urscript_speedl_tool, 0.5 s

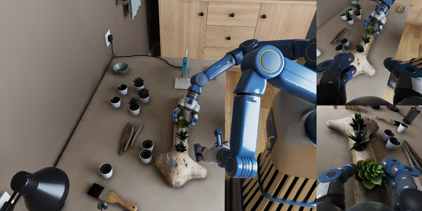R 76 947 866, -40 55 -73, -91 -18 37, 48, tips 0 -35 116, 15 32 117, -14 38 118. L 153 806 597, -27 60 75, 95 3 31, 56, tips 0 40 116, 16 -38 117, -15 -39 117. Camera 1027, -3 69 72, 100 5 0

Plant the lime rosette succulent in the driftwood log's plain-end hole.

speedl(in_tool([0.004, 0.000, -0.004, 0.00, 0.00, 0.00]), a=5) # right
rq_move(134) # right
set_thumb([0.000, -0.014, 0.002]) # right
set_index([0.000, 0.006, 0.000]) # right
set_middle([-0.002, 0.020, 0.002]) # right
speedl(in_tool([0.000, 0.000, 0.000, 0.00, 0.00, 0.00]), a=5) # left
rq_move(129) # left
set_thumb([0.000, 0.000, 0.000]) # left
set_index([0.000, 0.000, 0.000]) # left
set_middle([0.000, 0.000, 0.000]) # left
